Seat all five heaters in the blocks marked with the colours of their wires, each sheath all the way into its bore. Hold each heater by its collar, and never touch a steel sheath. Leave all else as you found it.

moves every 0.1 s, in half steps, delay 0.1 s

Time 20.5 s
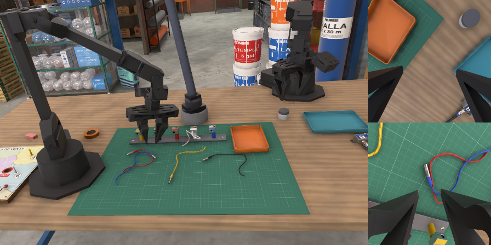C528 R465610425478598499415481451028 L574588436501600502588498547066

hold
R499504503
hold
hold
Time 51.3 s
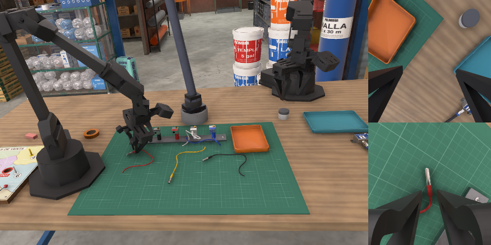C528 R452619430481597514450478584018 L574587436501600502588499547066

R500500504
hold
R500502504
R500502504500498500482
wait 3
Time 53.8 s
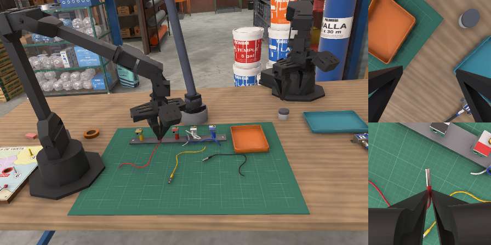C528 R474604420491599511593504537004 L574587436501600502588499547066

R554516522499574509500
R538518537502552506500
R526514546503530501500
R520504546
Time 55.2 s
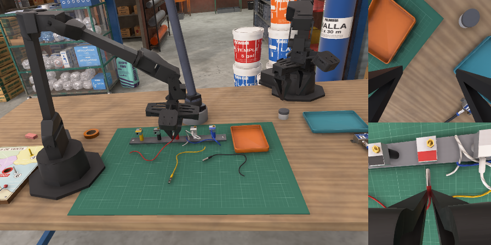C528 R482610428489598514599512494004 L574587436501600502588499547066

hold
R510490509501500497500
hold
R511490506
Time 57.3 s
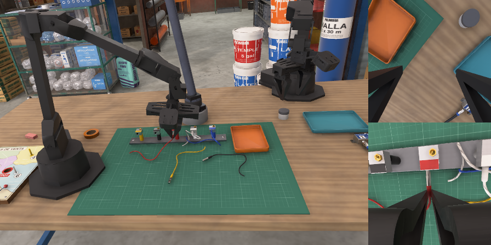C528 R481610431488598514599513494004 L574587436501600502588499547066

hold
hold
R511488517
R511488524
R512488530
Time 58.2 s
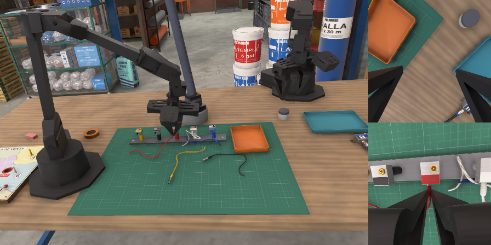C528 R482610434488598515599513495004 L574587436501600502588499547066

R510484532504498494500
R509486533
hold
R510488526504498494500
R511488517
R513488516502500495500
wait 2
R513488516502498495516
hold
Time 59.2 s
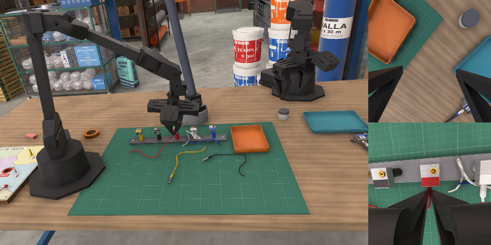C528 R482610435488598514599513494004 L574587436501600502588499547066

hold
R510488509502500495500
hold
hold
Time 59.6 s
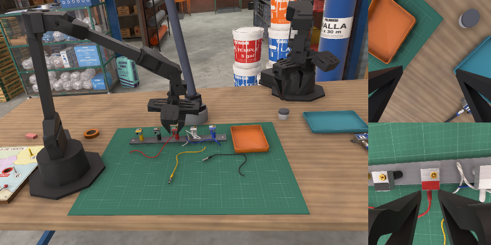C528 R482610436488598514599513494020 L574587436501600502588499547066

hold
hold
hold
hold
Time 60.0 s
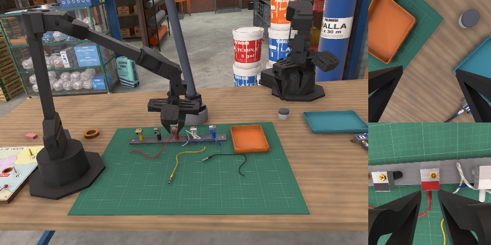C528 R482610436488598514599513494020 L574587436501600502588499547066

hold
hold
hold
hold
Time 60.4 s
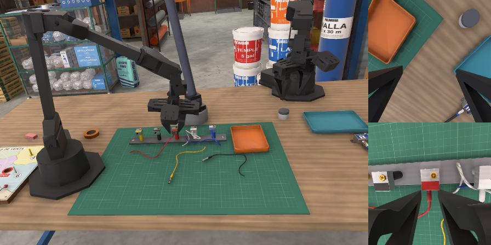C528 R482610436488598514599513494020 L574587436500600502588499547066

hold
hold
hold
hold
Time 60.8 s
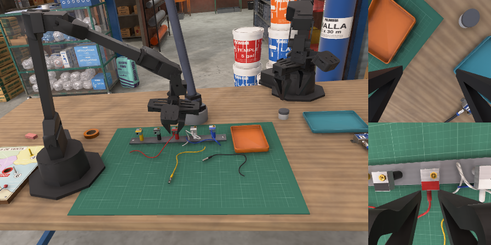C528 R482610436488598514599513494020 L574587436500600502588499547066

R512472498502500493508
R513456489503498492500
R514446480503486490500
R517444467505470490500
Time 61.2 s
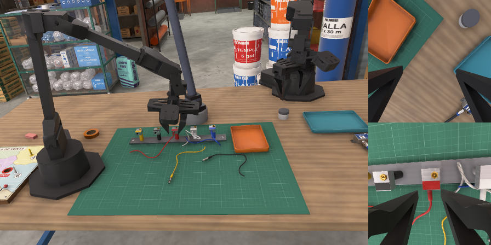C528 R482609436487598514599513495028 L574587436500600502588499547066

R516454459505444490500
R513466452506418489500
R512472444506398489500
R511478435508386488500
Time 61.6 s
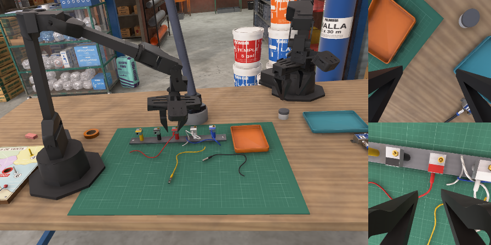C528 R482605430485598513597511522028 L574587436500600502588499547066

R512482431507382491500
R511486429508378493500
R511488429507378495500
R512490431506376498500
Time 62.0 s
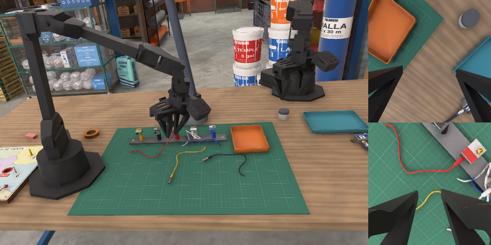C528 R482604420482598507562506578028 L574587436500600502588499547066

R509488428506378498500
R504488428504378499500
R502490428502376499500
R501496431502376499500
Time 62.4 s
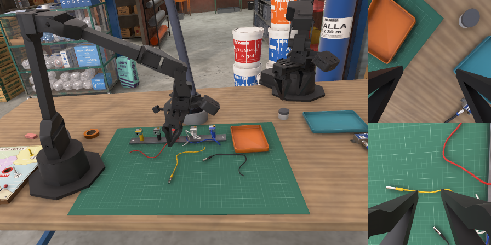C528 R482604410480598498495502600028 L574587436500600502588499547066

R499506436500376500500
R497514443498380501500
R499524460498392501500
R500530478498406501500
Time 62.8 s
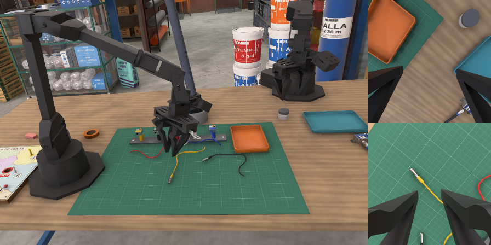C528 R482606401483597486432499573028 L574587436500600502588499547066

R501528491497428499500
R502522499497450499500
R503514503497470499500
R503508503499484498500
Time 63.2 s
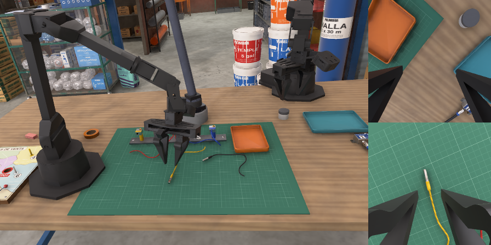C528 R481611397489597479407498537028 L574587436500600502588499547066

R503506503
hold
hold
hold
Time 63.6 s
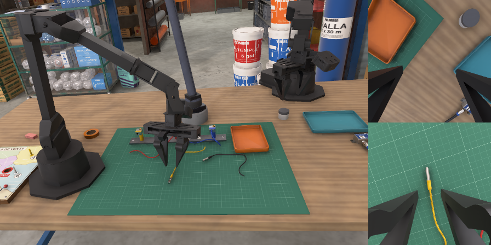C528 R481613398491597478405498532028 L574587436500600502588499547066

R500510500499492498490
R499524496497486499500
R496534491497486499500
R496534489497488499500
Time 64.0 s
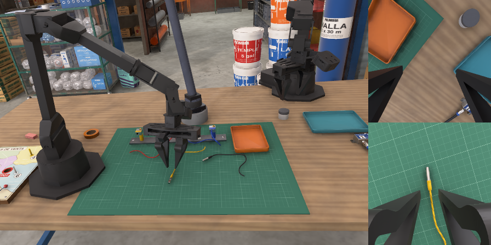C528 R481614397492597478404498529018 L574587436500600502588499547066

R498526488499492498500
R500516489
R500508489
hold
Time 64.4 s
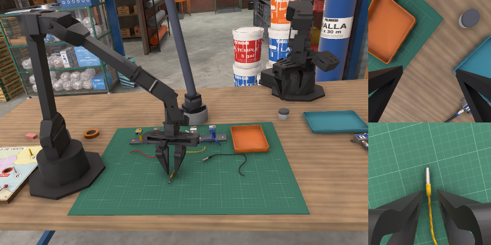C528 R481619396493597477403499524018 L574587436500600502588499547066

hold
hold
R502500493499498498500
hold
hold
R502500493499498498481
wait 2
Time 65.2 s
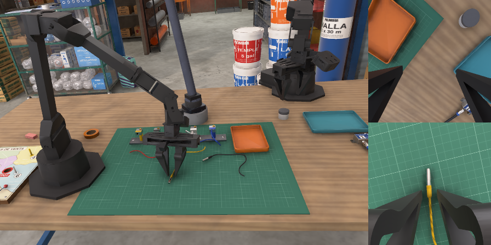C528 R480620396493597477403499524015 L574587436500600502588499547066

hold
hold
hold
R510476494500500496500
R514452492500504494500
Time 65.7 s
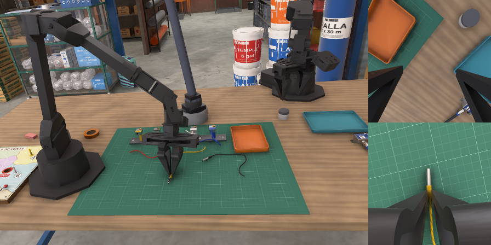C528 R480620396493597476403499523004 L574587436500600502588499547066

R515430494499526492500
R519412495499552487500
R519408495498584488500
R517406493498606488500
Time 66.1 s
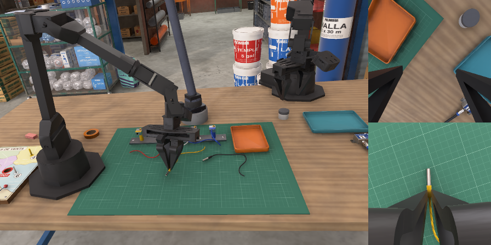C528 R481613396490597477408500538004 L574587436500600502588499547066

R513406495496620489500
R507408497495624491500
R499412503495626491500
R487422511493626494500
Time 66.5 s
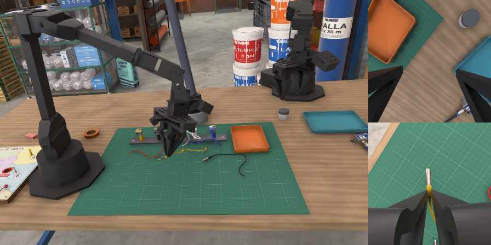C528 R481602396479596484450504586004 L574587436500600502588499547066

R469442520492628497500
R456464530494626500500
R452484536494626502500
R446498538495626504500
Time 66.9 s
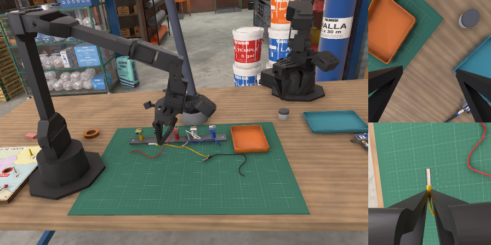C528 R476595399471596497519509598004 L574587436500600502588499547066

R445502541495628504500
R446502543495628504500
R448504544496626506500
R450506543498624507500
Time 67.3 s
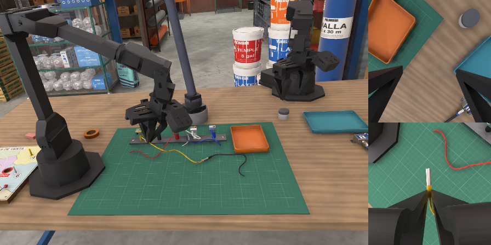C528 R467597406471595514578515561004 L574587436500600502588499547066

R453510544498614507500
R453512546500600504500
R448522559501566502500
R443534574
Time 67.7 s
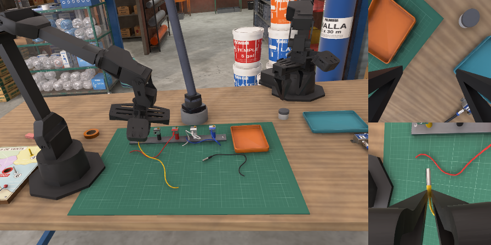C528 R459599413479594528598520505004 L574587436500600502588499547066

R451548583502512499500
R466552584500502500500
R482542569
R493528554
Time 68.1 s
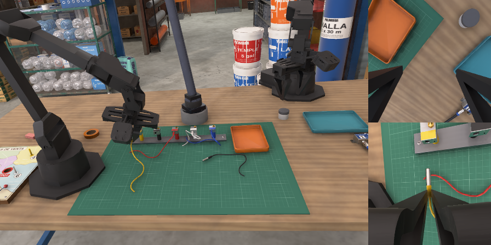C528 R452607424481593530598521495004 L574587436500600502588499547066

R506512538501500497500
R515500527
R515496516
hold
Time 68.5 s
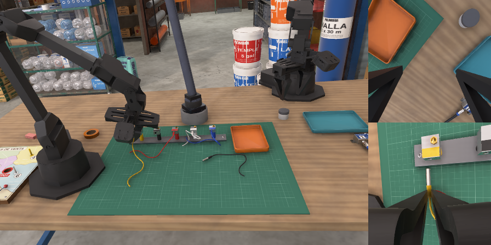C528 R451610430481593530598521496004 L574587436500600502588499547066

hold
hold
R515492511502502495500
R517494515502504495500
R517494517
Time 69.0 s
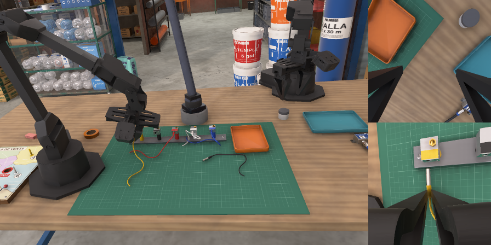C528 R451610430481593530598521496004 L574587436500600502588499547066

R515492516
hold
hold
hold
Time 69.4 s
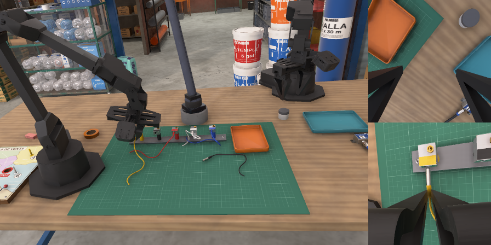C528 R452610432482593531598521494004 L574587436500600502588499547066

hold
R510492509501500497500
R511492511
R510492513
R511492513
R511492513503500497500
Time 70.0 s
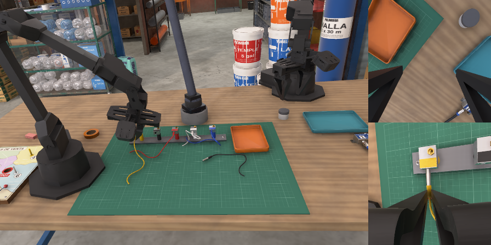C528 R452610433481593531598521494004 L574587436500600502588499547066

R514492514
hold
R514492514
hold
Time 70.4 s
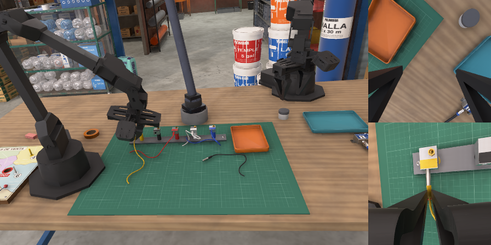C528 R452610433481593531597522494004 L574587436500600502588499547066

R513492512
hold
hold
R513490512
R511490517
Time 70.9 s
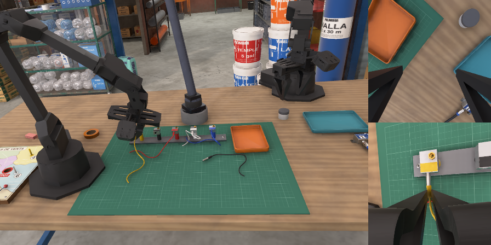C528 R452610434481593532597522495004 L574587436500600502588499547066

R511490524
R511490528
R512490530
R513492527
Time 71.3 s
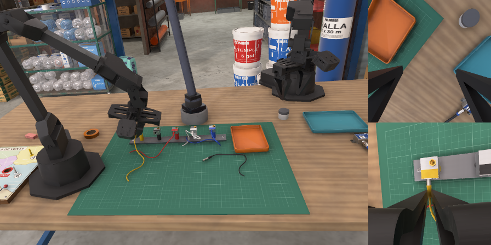C528 R452610436481593532597521494004 L574587436500600502588499547066

R512490525503500497500
R512488521
R512488521
R512490521
R513492516
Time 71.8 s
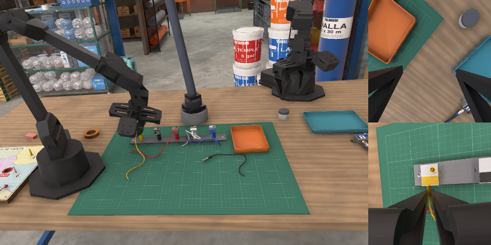C528 R452610438481593531597522494004 L574587436500600502588499547066

R513492512503500497500
hold
hold
R515492511502500495516
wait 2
R512492508
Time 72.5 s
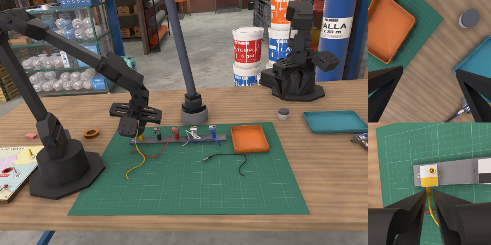C528 R452610438481593531597522494013 L574587436500600502588499547066

hold
hold
R514478497502500495508
R517464489
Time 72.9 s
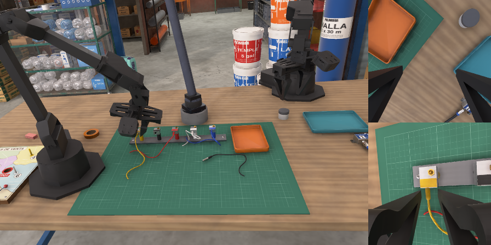C528 R453610438481593531597522494020 L574587436500600502588499547066

R529454480502488493500
R543454473501474491500
R562462467501450487500
R578472463501430487500
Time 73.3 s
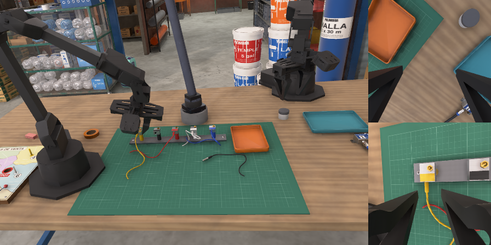C528 R454606436480593531598521499028 L574587436500600502588499547066

R594482459501414485500
R604488458501406485500
R609490460501402485500
R611490461501402485500
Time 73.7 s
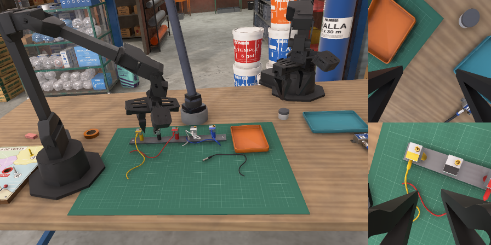C528 R466603430475594522590514542028 L574587436500600502588499547066

R611490461502402484500
R611488461505402485500
R611488461505402485500
R611488461506402487500
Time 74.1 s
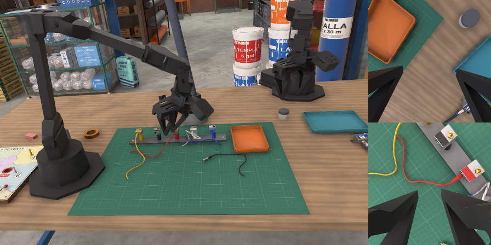C528 R482603425472596509554508584028 L574587436500600502588499547066

R612490463508400486500
R612492463508402488500
R608498462508404488500
R600506464506410489500
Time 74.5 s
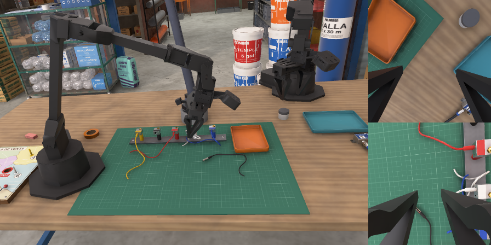C528 R498604420475597498500502600028 L574587436500600502588499547066

R574522476506418493500
R549532488505428496500
R528532495505446496500
R518524502504462494500
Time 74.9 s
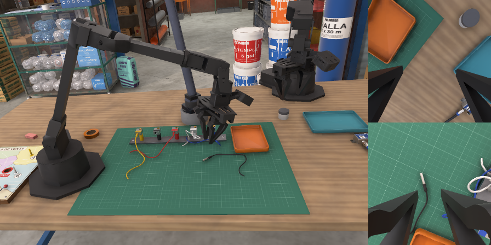C528 R509608416479597492454497588028 L574587436500600502588499547066

R512512504502478495500
R505508507
hold
R502498506
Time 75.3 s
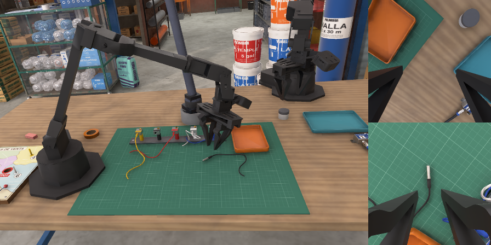C528 R511612415482598491440497580028 L574587436500600502588499547066

hold
hold
R498506494499498498489
R497520486
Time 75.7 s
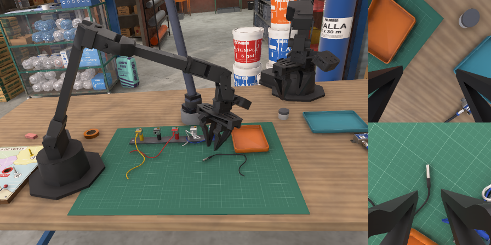C528 R511613416482598490440497580028 L574587436500600502588499547066

R493528483499500496500
R496530484
R497522486
R500514489
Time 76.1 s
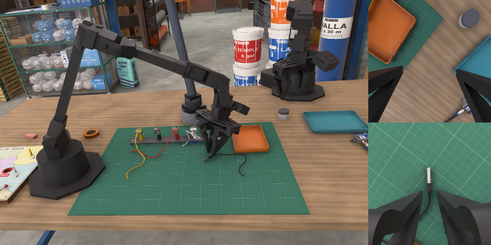C528 R510618414483598490439498580017 L574587436500600502588499547066

hold
hold
hold
hold
R502494495499502498483
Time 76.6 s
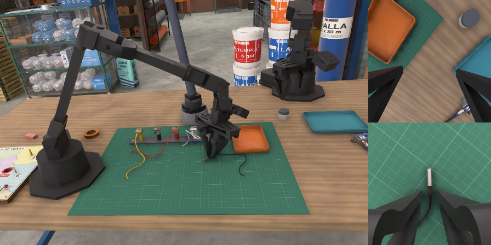C528 R509620414483598490439498580017 L574587436500600502588499547066

hold
hold
R508494486499502496500
R508494486
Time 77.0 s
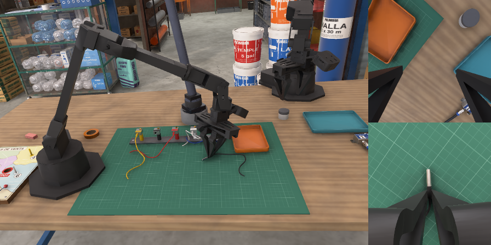C528 R509620415482598490439497579004 L574587436500600502588499547066

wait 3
R506474487500502496500
R505452490500504494500
R504426488500520494500
R504400488500540489500
R500390489500568489500
R491390488500590489500
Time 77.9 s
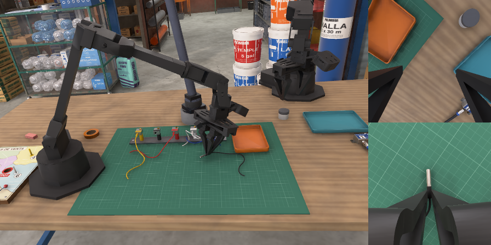C528 R507615414480597491446497584004 L574587436500600502588499547066

R471404492498604494500
R452420497499610496500
R433442505497612499500
R424462508498612501500
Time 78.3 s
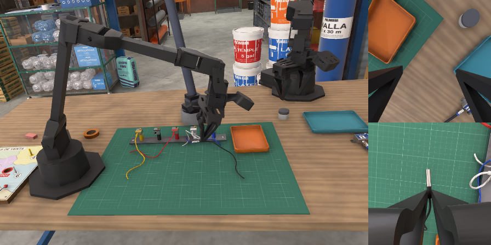C528 R503604413478598500496499600004 L574587436500600502588499547066

R422476509500612500500
R422484509499612498500
R423488511499612498500
R423490513498612501500
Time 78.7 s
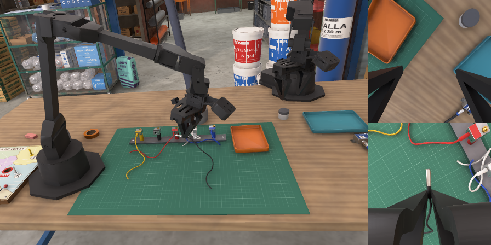C528 R491601415479597511555502583004 L574587436500600502588499547066

R424490514500610500500
R424490514501610502500
R424494521500600500500
R428500526500586500500
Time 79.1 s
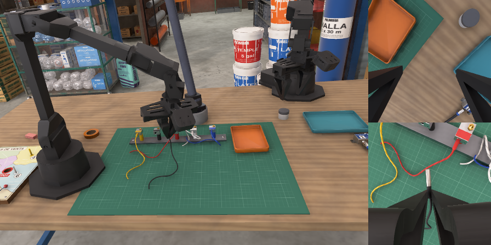C528 R478601417486597521593506536004 L574587436500600502588499547066

R438512533502560499500
R451522540501534497500
R471536546502514499500
R491542549
